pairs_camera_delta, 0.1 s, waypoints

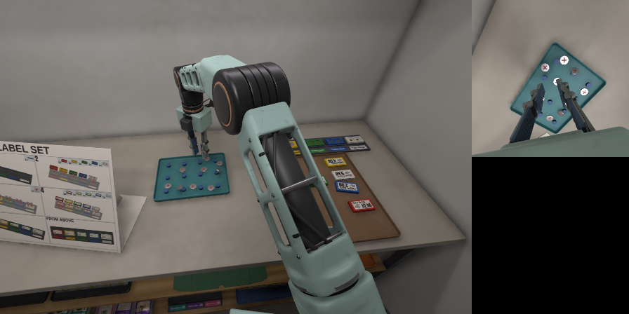R -131 -21 811, 0 71 71, 85 37 -37, 32. Base. Camera 638, 0 -71 -70

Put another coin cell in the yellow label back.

position x=-70 y=+32 z=+3 rotation rx=+0.0 ry=-3.9 rz=-3.9 | base forward=+0 left=+0 turn_left=+0.0
